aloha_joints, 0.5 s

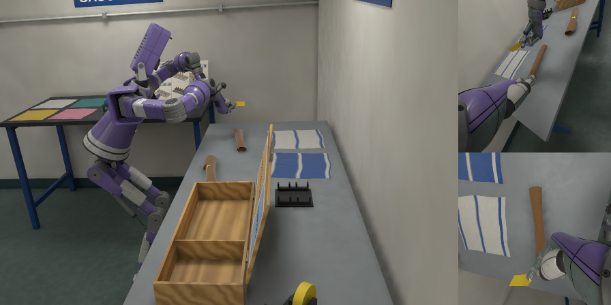R joints 124 45 -81 112 -102 64 19, 580 -32 1044, 64 73 -23, -7 -25 -97, 0, tips 7 53 120, 20 34 118, 6 47 63, -10 43 55. L joints 144 74 -87 128 104 -81 16, 392 217 1043, -16 13 -98, -75 63 21, 30, tips 55 -104 74, 27 -143 97, 5 -153 102, -18 -145 97. Torso joints 362. Base. Camera 600 -2163 1628, -3 93 -37, 100 1 -6
[2.509, 1.295, -1.514, 2.239, 1.807, -1.419, 0.287, 0.31, 0.055, -0.104, 0.074, 0.027, -0.143, 0.097, 0.005, -0.153, 0.102, -0.018, -0.145, 0.097, 2.161, 0.780, -1.411, 1.961, -1.778, 1.111, 0.325, 0.00, 0.007, 0.053, 0.120, 0.020, 0.034, 0.118, 0.006, 0.047, 0.063, -0.010, 0.043, 0.055, 0.362, 0.000, 0.000, 0.000]

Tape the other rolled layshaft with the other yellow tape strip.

[2.508, 1.295, -1.514, 2.239, 1.806, -1.418, 0.287, 0.31, 0.055, -0.104, 0.074, 0.027, -0.143, 0.096, 0.004, -0.153, 0.102, -0.018, -0.145, 0.097, 2.100, 0.808, -1.395, 1.975, -1.841, 1.007, 0.683, 0.00, 0.018, 0.075, 0.110, 0.023, 0.021, 0.109, 0.006, 0.044, 0.063, -0.010, 0.044, 0.055, 0.362, 0.000, 0.000, 0.000]
